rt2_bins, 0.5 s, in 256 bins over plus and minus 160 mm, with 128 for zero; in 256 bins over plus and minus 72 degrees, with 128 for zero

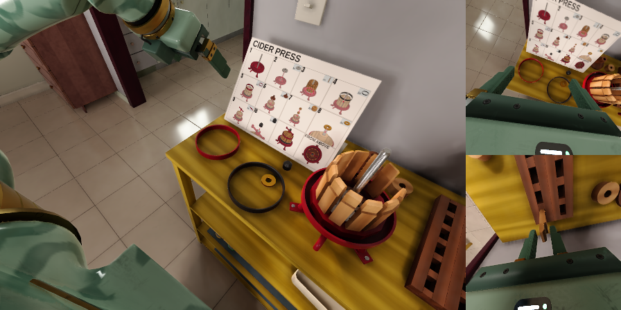R 668 -332 924, 9 0 -100, 15 99 1, 26. L 456 329 1131, 63 0 -77, -1 -100 0, 110. Base. Camera 147 43 1331, 55 37 -75, 55 -83 0

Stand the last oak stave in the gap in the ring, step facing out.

0 127 128 132 128 128 128 254 128 128 128 128 128 128 0 128 128 128
